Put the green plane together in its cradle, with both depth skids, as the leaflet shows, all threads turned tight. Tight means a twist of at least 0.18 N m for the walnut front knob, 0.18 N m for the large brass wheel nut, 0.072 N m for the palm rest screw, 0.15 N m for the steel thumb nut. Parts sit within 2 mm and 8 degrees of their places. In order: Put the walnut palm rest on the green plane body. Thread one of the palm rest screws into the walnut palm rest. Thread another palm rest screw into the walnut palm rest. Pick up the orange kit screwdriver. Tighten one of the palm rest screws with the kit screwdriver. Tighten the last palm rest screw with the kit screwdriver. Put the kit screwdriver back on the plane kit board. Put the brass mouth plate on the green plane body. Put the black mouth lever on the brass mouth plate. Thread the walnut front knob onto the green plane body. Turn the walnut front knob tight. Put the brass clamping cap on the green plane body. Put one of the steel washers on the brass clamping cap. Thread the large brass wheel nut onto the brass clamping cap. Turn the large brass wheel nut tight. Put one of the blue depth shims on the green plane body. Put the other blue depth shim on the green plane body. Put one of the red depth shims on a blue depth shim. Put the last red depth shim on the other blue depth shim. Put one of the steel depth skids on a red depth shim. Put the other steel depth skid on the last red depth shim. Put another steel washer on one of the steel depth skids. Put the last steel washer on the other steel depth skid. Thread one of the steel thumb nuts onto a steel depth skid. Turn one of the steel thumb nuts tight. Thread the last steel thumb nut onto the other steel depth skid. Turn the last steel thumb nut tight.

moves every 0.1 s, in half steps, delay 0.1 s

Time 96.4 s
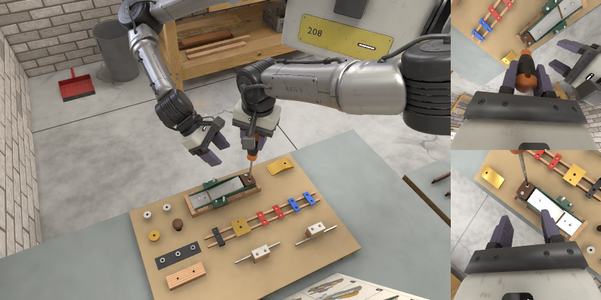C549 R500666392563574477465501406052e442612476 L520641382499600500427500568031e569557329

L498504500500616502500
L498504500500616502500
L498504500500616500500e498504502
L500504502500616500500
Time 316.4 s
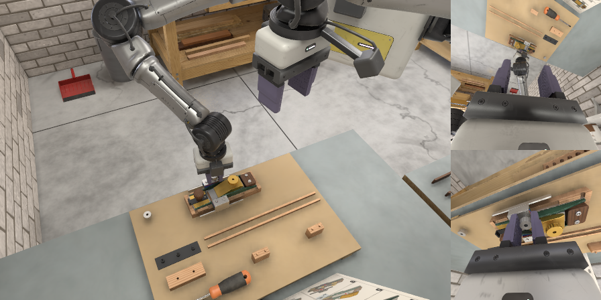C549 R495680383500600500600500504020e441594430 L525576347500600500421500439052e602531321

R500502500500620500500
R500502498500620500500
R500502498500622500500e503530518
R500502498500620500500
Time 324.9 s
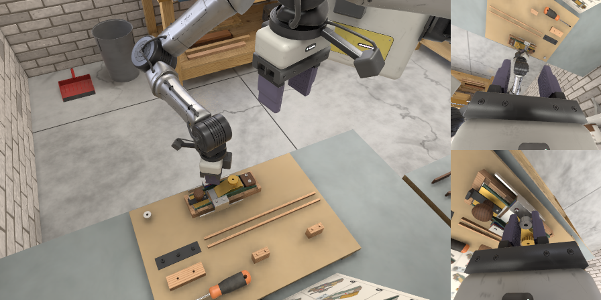C549 R495681383501600500516499599027e452629453 L524576347500600500421500439052e602531321

hold
hold
hold
R500498498500450500500
R500498498500402500500e481468483
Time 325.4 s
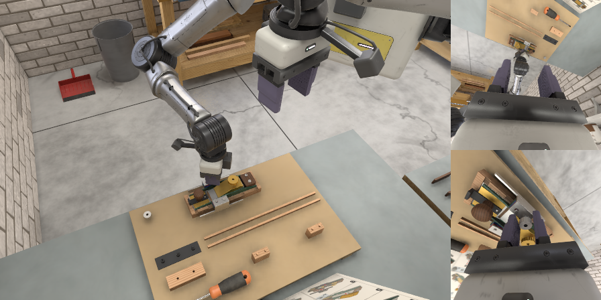C549 R495681383501600500501500600027e451629452 L525576347500600500421500439052e602531321

R498500500500382500500
R498500500500382500500
R500500502500382500500
R500500500500380500500e483468481
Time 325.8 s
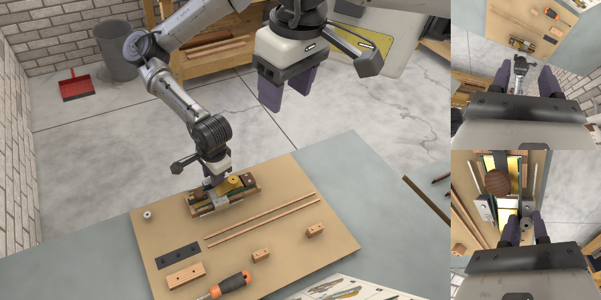C549 R495681383500600500417500555027e447622448 L525576347500600500421500439052e602531321

R500500500500380500500
R500498500500380500500
R502498500502382500500
R500500500502382500500e490470479
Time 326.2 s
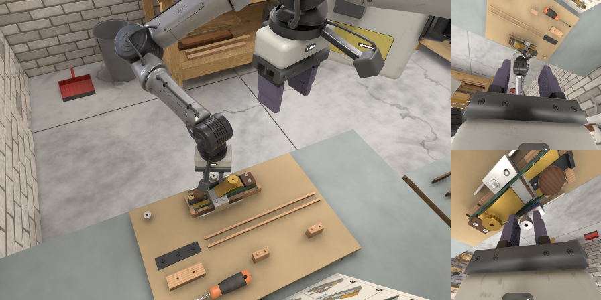C549 R495680383499600501405500469027e444615444 L525576347500600500421500439052e602531321

R500500498500380500500
R500500500500382500500
R500500500500382500500e492468479
R500500500500382500500
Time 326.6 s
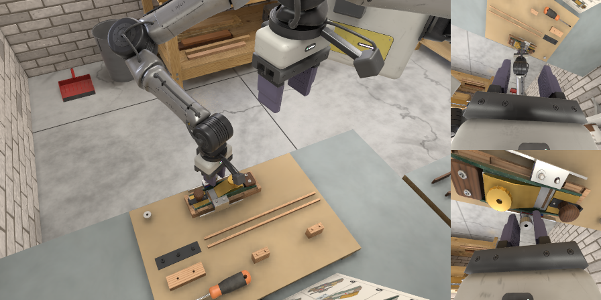C549 R495681383499600500464499407027e442609440 L525576347500600500421500439052e602531321

R498498498500380500500
R500500500502380500500
R500500500502380500500
R500500500500382500500e496466478
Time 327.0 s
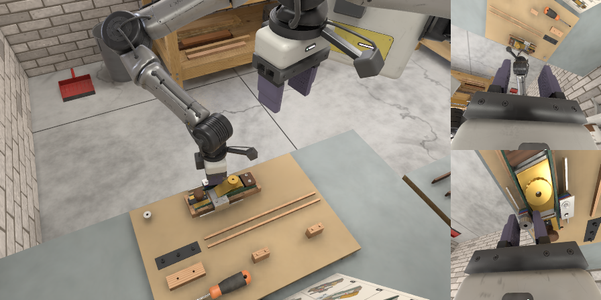C549 R495681383499600500541500409027e441603436 L525576347500600500421500439052e602531321

R500498500500382500500
R500498500500382500500
R500500500500380500500
R500500500500382500500
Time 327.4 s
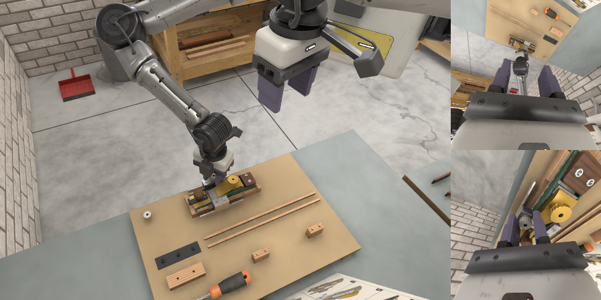C549 R495680383500600499599500486027e441595431 L525576347500600500421500439052e602531321

R500500500500382500500
R500500498500388500482
R500500500502430500500
R500500500502476500500
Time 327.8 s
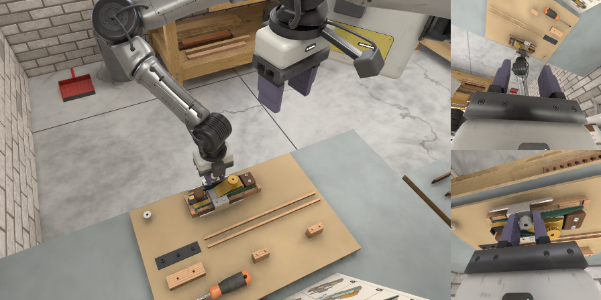C549 R495680383500600500588500547026e441590426 L525576347500600500421500439052e602531321

R500500500500496500500
hold
hold
R500500500500510500500
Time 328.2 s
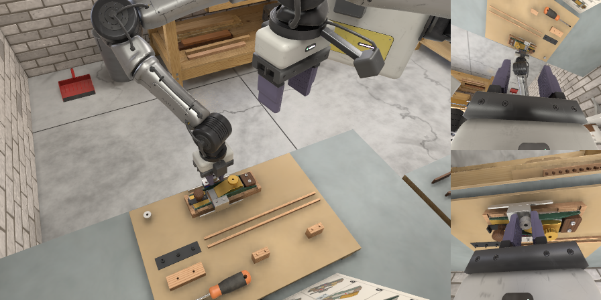C549 R495680383500600500588500548020e441590426 L525576347500600500421500439052e602531321

R500500500500550500500e497510510
R500500500500594500500
R500500500500614500500
R500500500498618500500
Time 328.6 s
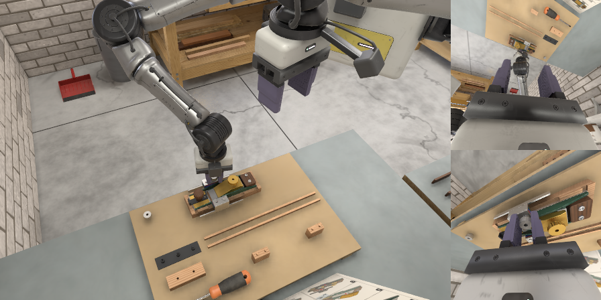C549 R495680383500600500600500492020e441594430 L525576347500600500421500439052e602531321

R502500500498620500500
R502500500500620500500e500528520
R502500500500620500500
R502500500500618500500
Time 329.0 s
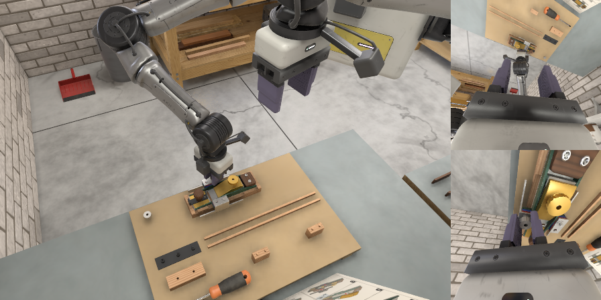C549 R495680383499600500546500411020e441601435 L524576347500600500421500439052e602531321

R502500500500618498500
R502500500500620498500
R502500498500620500500e505526516
R502500498500618500500
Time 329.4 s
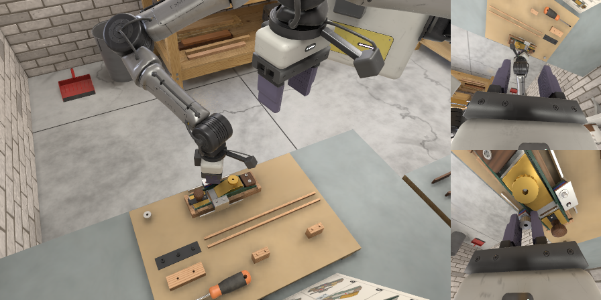C549 R495681383499600501460500409020e442608439 L524576347500600500421500439052e602531321

R502500498498618500500
R502500498498620500500
R502500498498620500500e509526517
R502500498500618500500
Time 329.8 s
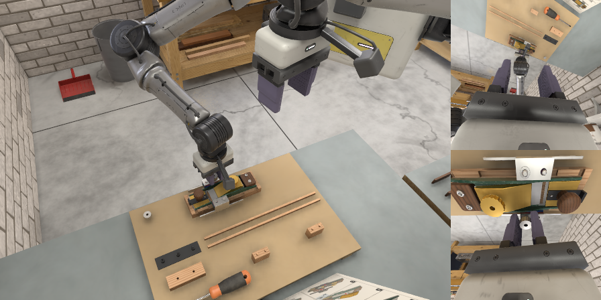C549 R495681383500600501403500474020e444614443 L524576347500600500421500439052e602531321

R502500498500618500500
R502500498498620500500
R502500498498620500500e511526517
R502500498498620500500
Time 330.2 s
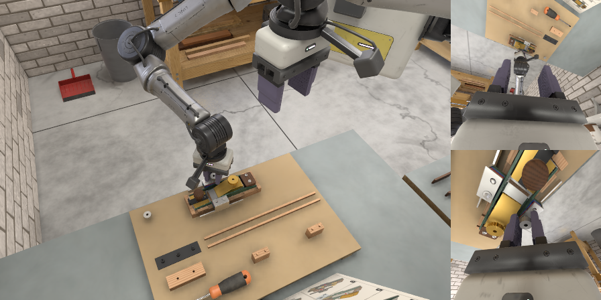C549 R495681383500600501420500560020e446620447 L525576347500600500421500439052e602531321

R502500498500618500500
R500500498500618500500
R500500498500620500500e517528515
R500500498500610500510
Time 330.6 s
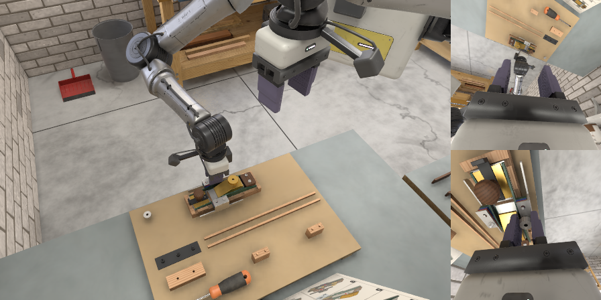C549 R495681383501600501496500600020e450627451 L525576347500600500421500439052e602531321

R500500498500570500507
hold
hold
hold
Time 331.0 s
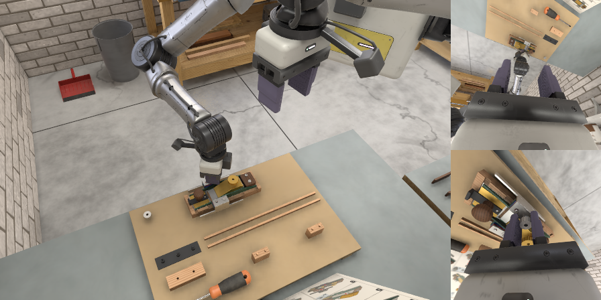C549 R495681383501600500516500599020e452629452 L525576347500600500421500439052e602531321

hold
R500500500500500500500
hold
hold
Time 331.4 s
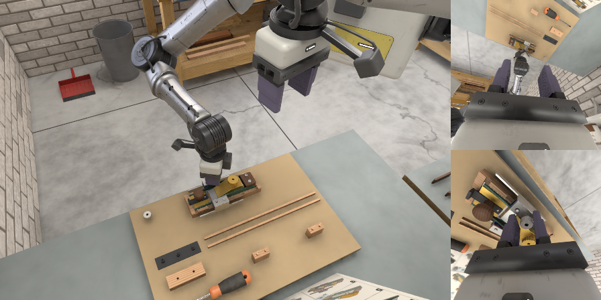C549 R495681383501600500516500599027e452629452 L525576347500600500421500439052e602531321

hold
R502500500500450500500
R500500500500400500500
R498500500500382500500e477464480
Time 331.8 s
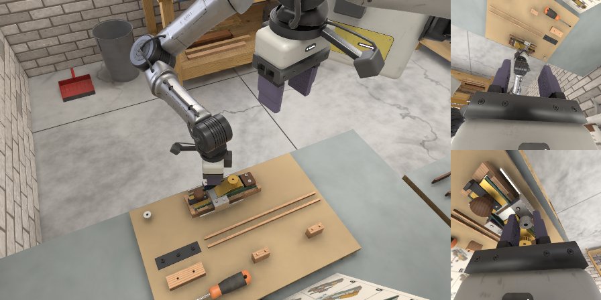C549 R495681383501600500469500595027e450627451 L525576347500600500421500439052e602531321

R498500500500382500500
R500498500500382500500
R502500500500380500500
R500500500500380500500
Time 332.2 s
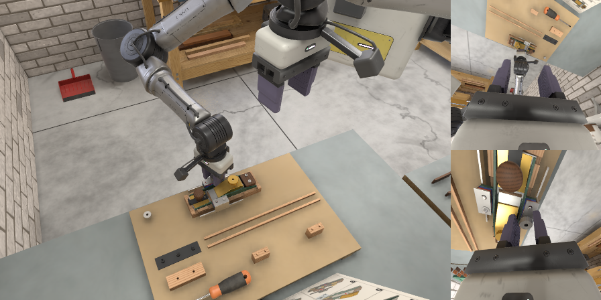C549 R495681383500600500406500535027e446620447 L525576347500600500421500439052e602531321

R498500500500382500500e486466479
R500498500502382500500
R500498500502380500500
R502500500500380500500
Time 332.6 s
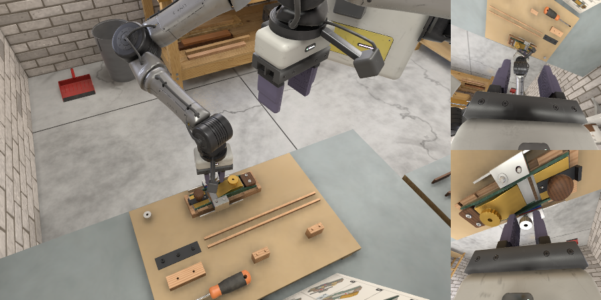C549 R495681383500600501414500449027e444613443 L525576347500600500421500439052e602531321

R500500500500380500500
R500500500500380500500e492468479
R500500498500382500500
R500500498500382500500
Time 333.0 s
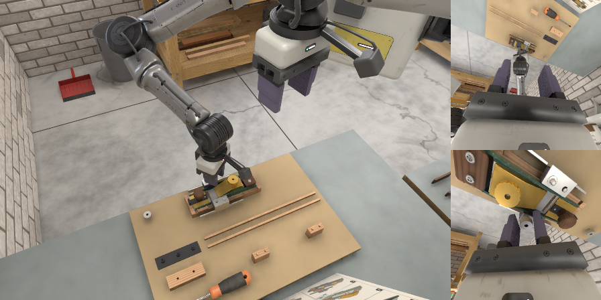C549 R495681383499600500475499403027e442607439 L524576347500600500421500439052e602531321

R500500500502382500500
R500500502502380500500e496466478
R498500500500380500500
R498498498500382500500
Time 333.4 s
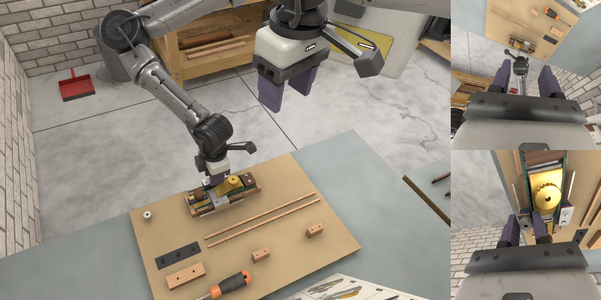C549 R495681383500600500569500427027e441600434 L524576347500600500421500439052e602531321

R500500500500382500500
R502500500500380500500
R500500500500380500500e500462472
R500498500500380500500
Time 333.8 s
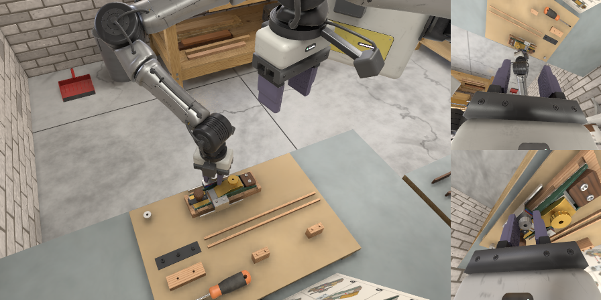C549 R495681383500600499600500497027e441594429 L525576347500600500421500439052e602531321

R500498500500390500482
R500500500502432500500
R500500500
R500500500500496500500
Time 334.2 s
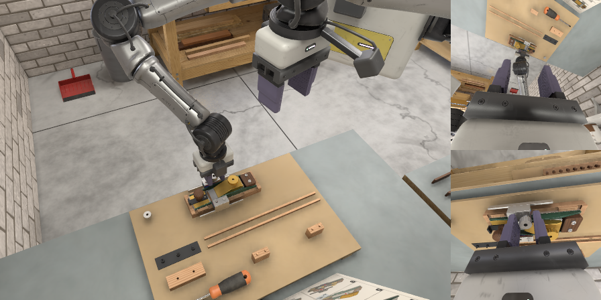C549 R495681383500600500588500548023e442589425 L525576347500600500421500439052e602531321

hold
hold
R500500500500510500500
R500500500500550500500
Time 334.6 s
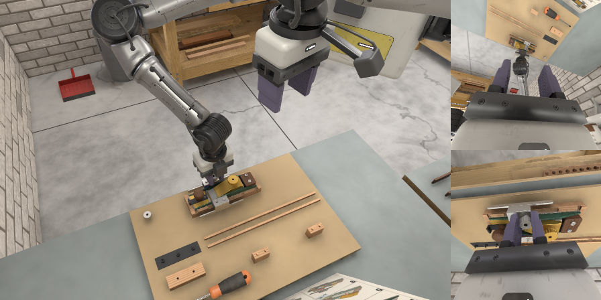C549 R495681383500600500591500542021e441589426 L525576347500600500421500439052e602531321

R500500500500594500500
R500500500500616500500
R502500500500618500500
R502500500500620500500
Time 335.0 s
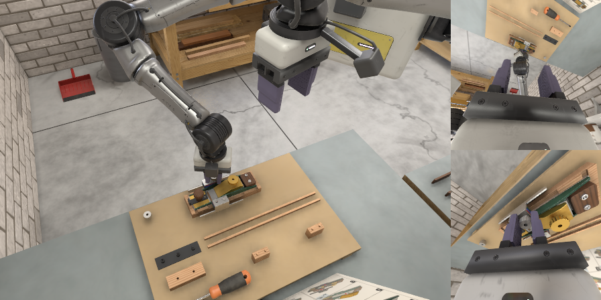C549 R495681383500600500591500459021e441596431 L524576347500600500421500439052e602531321

R502500500498618500500
R502500500498618500500e502528520
R502500500500620500500
R502500500500620500500
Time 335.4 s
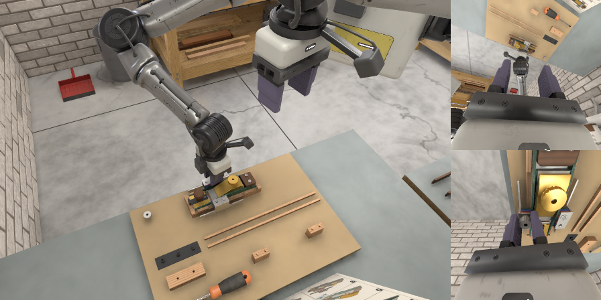C549 R495681383499600500525500403021e441603436 L524576347500600500421500439052e602531321

R502500500500618500500
R502500500498618500500e505526518
R502500500498620500500
R502500498498620500500
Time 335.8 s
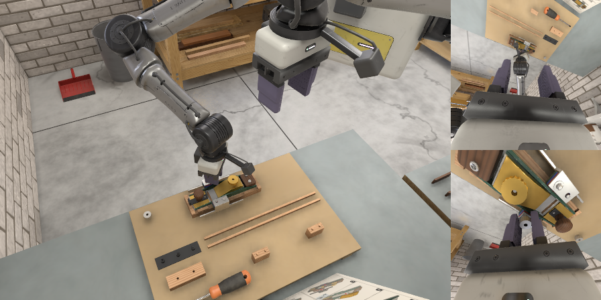C549 R495681383499600500450500414021e442609440 L524576347500600500421500439052e602531321

R502500498498618500500
R502500498498618500500e509528517
R502500498498620500500
R502500498498620500500
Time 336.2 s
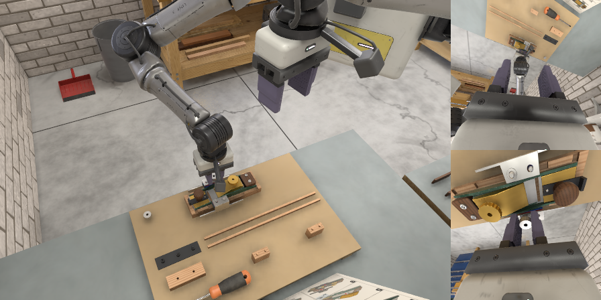C549 R495681384500600501400500496021e444616444 L524576347500600500421500439052e602531321

R502500498498620500500e513528517
R502500498498618500500
R502500498500620500500
R500500498500620500500e515528515
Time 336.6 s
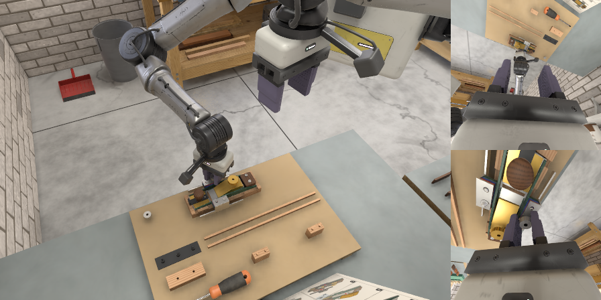C549 R495681383500600501427500568021e447622448 L524576347500600500421500439052e602531321

R500500498500620500500
R500500498500618500500
R500500498500610500510
R500500500500570500506
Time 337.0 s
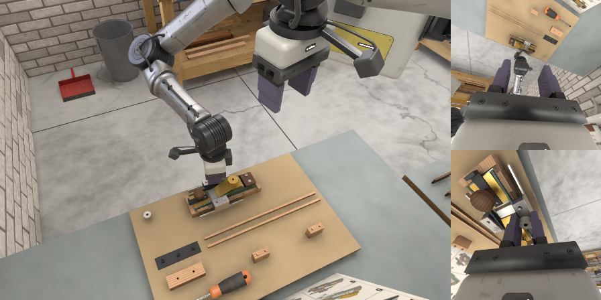C549 R495681383501600500511499599021e451629452 L525576347500600500421500439052e602531321

R500500500500526500500
hold
hold
hold
hold
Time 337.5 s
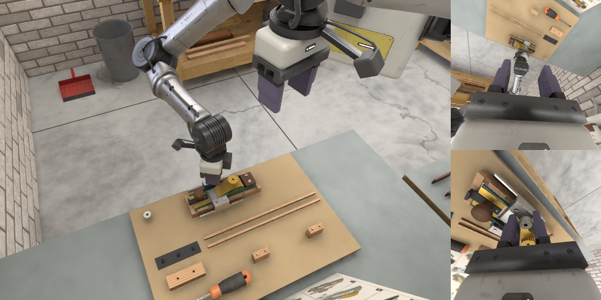C549 R495681383501600500516499599027e452630453 L525576347500600500421500439052e602531321

hold
R500500500500452500500e487482491
R500500500500404500500
R498500500500386500500
R500500500500386500500
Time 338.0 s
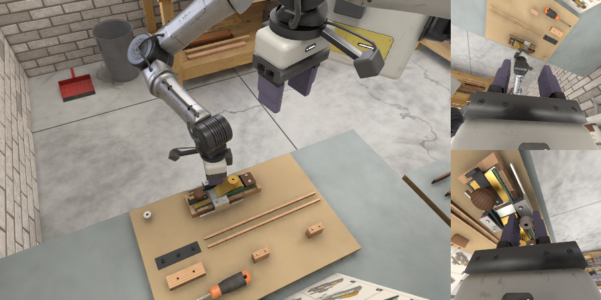C549 R495681383500600500460500592027e449625450 L524576347500600500421500439052e602531321

R500500500500386500500e481466481
R500500500500386500500
R498498500500386500500
R500500500500384500500
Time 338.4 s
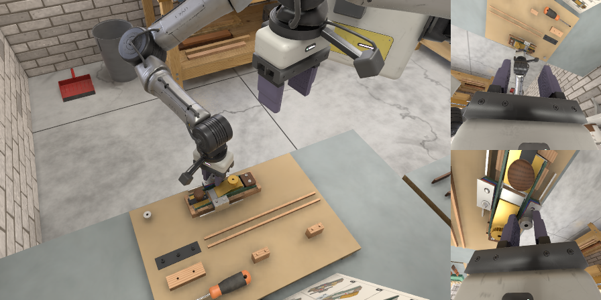C549 R495681383500600500405500530027e446619446 L524576347500600500421500439052e602531321

R500500500502384500500
R500500500502386500500e490468479
R500498500500386500500
R500498500500386500500
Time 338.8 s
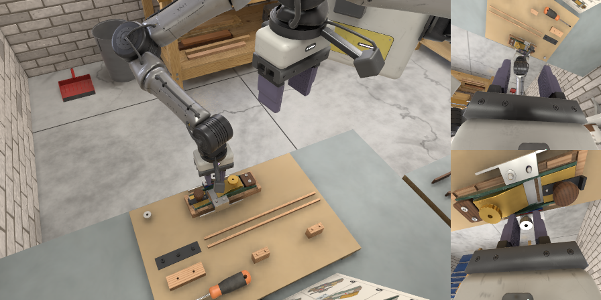C549 R495681383499600500421500438027e443612442 L524576347500600500421500439052e602531321

R500500500500386500500
R500500500500384500500e492470479
R500500500500384500500
R500498500500386500500
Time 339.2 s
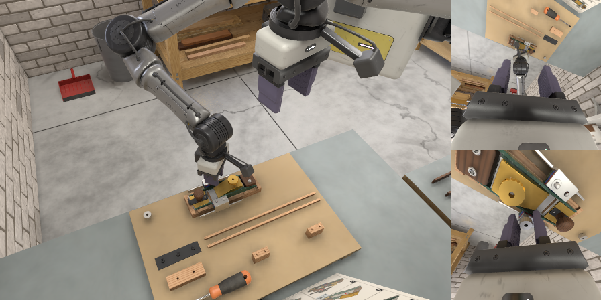C549 R495681383499600499486499401027e442606438 L525576347500600500421500439052e602531321

R500500500502386500500
R500500500502386500500
R500500498500386500500e496466478
R500500500500386500500
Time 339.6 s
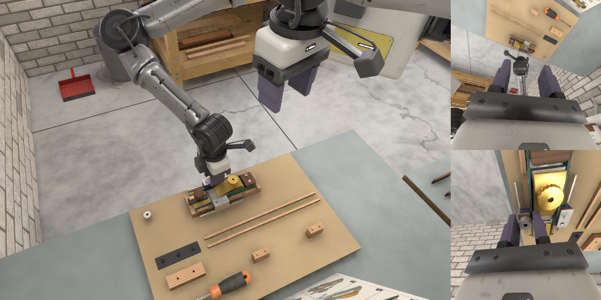C549 R495681383500600500566500424027e441600434 L525576347500600500421500439052e602531321

R500498500500386500500
R500498500500386500500
R500500500500384500500
R500500500500384500500
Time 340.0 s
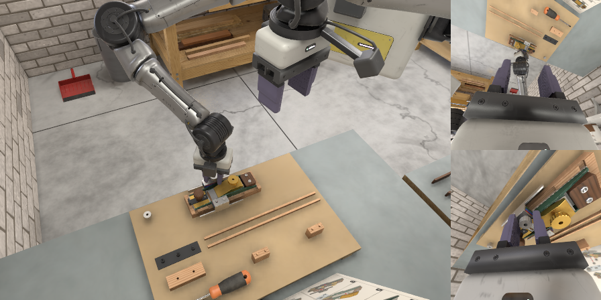C549 R495681383500600499599500512027e441594429 L525576347500600500421500439052e602531321

R500500500500386500500e504462470
R500500500500394500482
R500498498500432500500
hold
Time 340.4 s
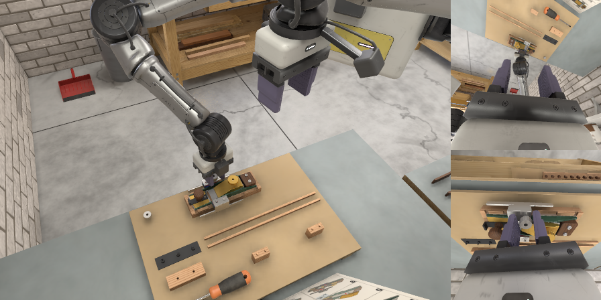C549 R495681383500600499575500566027e442587424 L525576347500600500421500439052e602531321

hold
hold
R500500500
R500500500500508500500
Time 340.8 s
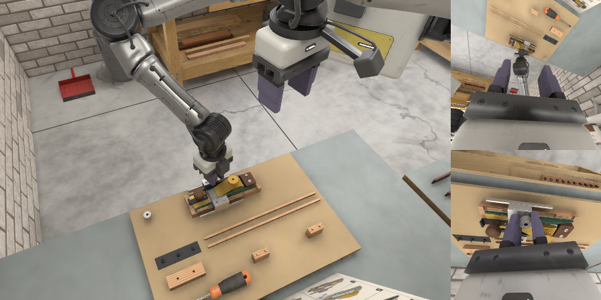C549 R495681383501600499575500567021e442587424 L525576347500600500421500439052e602531321

R500502500500550500500
R500502500500594500500
R500504500500614500500
R500504500500620500500
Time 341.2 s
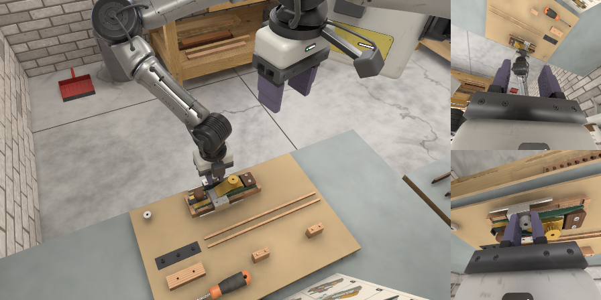C549 R495681383500600499600500505021e441592428 L524576347500600500421500439052e602531321

R500506500500622500500
R500506500500620500500
R502506500500620500500e503532518
R502506500500620500500
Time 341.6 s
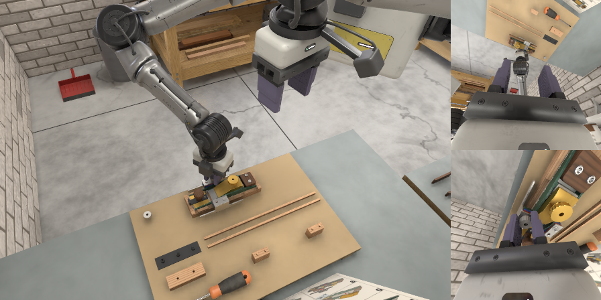C549 R495681383500600500566500425021e441599434 L524576347500600500421500439052e602531321

R502506500500620500500
R502506500500622500500
R502506500500620500500
R502506500498620500500e507530519
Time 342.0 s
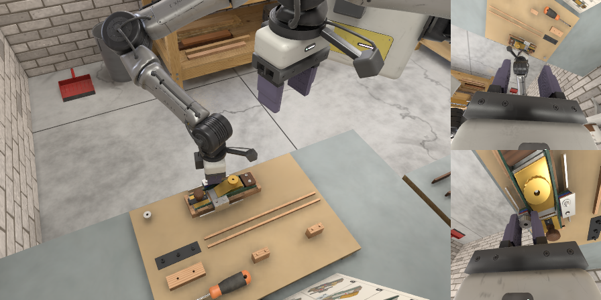C549 R495681383499600500483500402021e442606438 L524576347500600500421500439052e602531321

R502506500498622500500
R502506498500620500500
R502506498500620500500
R502506498498620500500
